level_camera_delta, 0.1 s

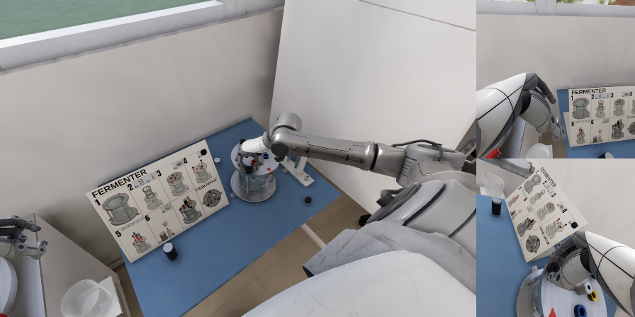R 44 652 534, 2 100 -1, -96 2 29, 17, tips 16 35 134, 28 67 135, 8 70 135, -11 45 62. L -438 494 209, 39 82 41, 72 0 -70, 18, tips 16 -27 122, 18 -75 123, 7 -47 80, -11 -43 71. Base. Head -34 48. Camera 1617, 0 75 67, 100 0 0

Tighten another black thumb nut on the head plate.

R498498500501559501484t504536483i495482493m498481491r500501499 L500500500500500500499t500500500i500500500m500500500r500499500 B500500500 E500500
